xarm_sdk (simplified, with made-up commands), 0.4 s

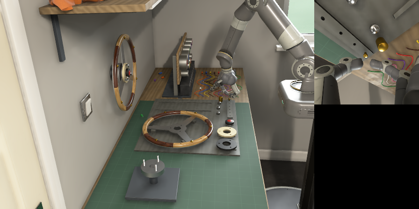R 395 -319 51, -11 -20 -97, 70 -71 6, 14, tips 0 -20 158, 30 123 159, 0 17 161, -30 125 157. Base. Camera 473 1546 879, 18 -89 -43, -98 -17 -6
arm.set_servo_cartesian([394.9, -319.5, 50.5, 176.2, 12.7, 43.5])
arm.set_gripper_position(79)
arm.move_thumb(0.0, -20.0, 157.7)
arm.move_index(30.3, 122.7, 158.8)
arm.move_middle(0.0, 17.4, 160.6)
arm.move_ring(-30.3, 124.6, 156.8)
base.move(0.0, 0.0, 0.0)

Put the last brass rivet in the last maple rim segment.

arm.set_servo_cartesian([393.8, -320.2, 36.8, 176.2, 12.6, 43.5])
arm.set_gripper_position(80)
arm.move_thumb(0.0, -20.1, 157.8)
arm.move_index(30.3, 125.2, 156.4)
arm.move_middle(0.0, 17.2, 160.6)
arm.move_ring(-30.3, 124.5, 156.9)
